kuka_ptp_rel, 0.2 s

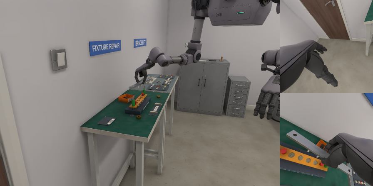R joints -6 6 100 -29 -80 70, 394 -397 167, -1 -1 -100, 40 -92 0, 20, tips 15 31 124, 22 65 125, 5 66 125, -12 43 56, -28 40 51. L joints -20 22 121 13 -63 12, 381 348 206, 0 0 -100, -100 0 0, 96, tips 15 12 123, 26 -105 124, 5 -106 125, -16 -106 122, -40 -102 103. Torso joints 680. Base. Camera 1158 557 476, -59 -75 -30, -79 62 1

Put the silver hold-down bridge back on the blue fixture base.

R: PTP_REL {A1 2.10, A2 -1.85, A3 -4.61, A4 0.07, A5 6.25, A6 -5.06}
R: GRIP(5.2)
L: PTP_REL {A1 0.00, A2 -0.12, A3 0.00, A4 -0.05, A5 -0.02, A6 -0.06}
